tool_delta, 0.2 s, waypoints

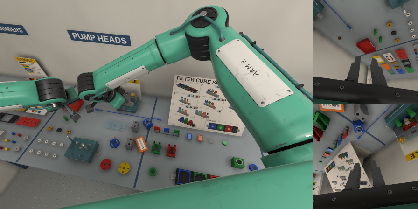R -121 497 413, 44 82 37, -65 0 76, 22. L -387 498 402, -32 84 45, -81 1 -58, 22. Base. Camera 760, 0 78 63, 100 0 0

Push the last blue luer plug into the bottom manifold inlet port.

R492496545508499513500 L495480542493501490500 B500500500
